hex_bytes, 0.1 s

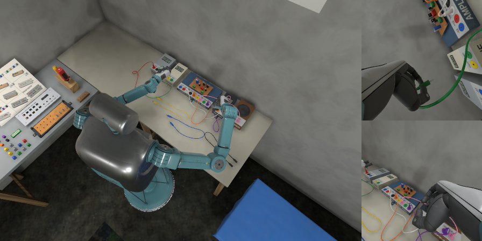R 172 1263 724, -45 87 21, 43 0 90, 10, tips 18 29 107, 18 65 108, 7 44 74. L -162 1312 1066, -13 30 95, -97 16 -18, 0, tips 19 -36 106, 19 -56 108, 7 -45 63. Base. Camera 1527, -3 90 44, 100 3 0

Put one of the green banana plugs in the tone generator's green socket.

800800800800800800E5880080080080080080080080080090778A88B83888E86CFFB800800800800800800800800800800800800
